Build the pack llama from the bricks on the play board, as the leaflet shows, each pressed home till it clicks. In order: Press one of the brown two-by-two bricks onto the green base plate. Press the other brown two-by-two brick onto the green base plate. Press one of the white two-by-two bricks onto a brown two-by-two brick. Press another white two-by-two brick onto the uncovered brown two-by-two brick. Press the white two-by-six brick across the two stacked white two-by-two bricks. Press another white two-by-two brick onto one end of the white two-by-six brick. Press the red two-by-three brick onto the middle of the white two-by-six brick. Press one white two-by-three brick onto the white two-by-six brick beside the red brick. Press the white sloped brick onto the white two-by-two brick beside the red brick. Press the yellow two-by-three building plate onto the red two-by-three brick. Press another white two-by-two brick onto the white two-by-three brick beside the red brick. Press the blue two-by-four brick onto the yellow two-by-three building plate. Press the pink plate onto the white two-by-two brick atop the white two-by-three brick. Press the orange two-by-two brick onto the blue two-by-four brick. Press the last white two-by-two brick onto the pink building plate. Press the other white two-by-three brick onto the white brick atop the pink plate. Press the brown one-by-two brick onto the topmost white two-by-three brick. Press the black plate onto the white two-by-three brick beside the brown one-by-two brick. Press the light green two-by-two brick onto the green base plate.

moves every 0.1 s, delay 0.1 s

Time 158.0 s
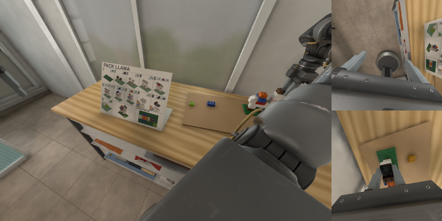C543 R658582373500600501469501405031e616504321 L381549313500600500578500563110e412492257 E461543

R500501500499500500514
R500500500
hold
hold
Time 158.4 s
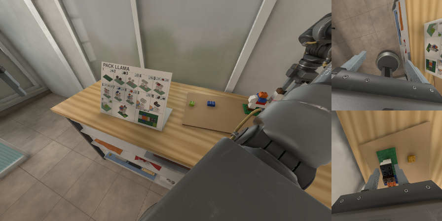C543 R657582373500600500469500405045e615503321 L381549313500600500578500563110e412492257 E461543

R499498499
R500493499
R499487500
R495480501501500501500
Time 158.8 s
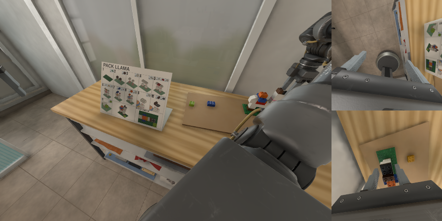C543 R657578373500600500469500405045e614502321 L381549313500600500578500563110e412492257 E461543

R487477502501500502500
R473482503501500504500
R458491506502500507500
R450497507502501508500
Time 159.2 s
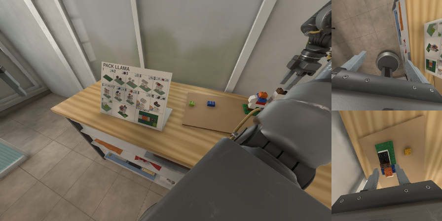C543 R646572375494600502469500405045e611497318 L381549313500600500578500563110e412492257 E461543

R447500508503501508500
R447502508503500509500
R447504507503500509500e511504488
R448511507502501508500e513510491
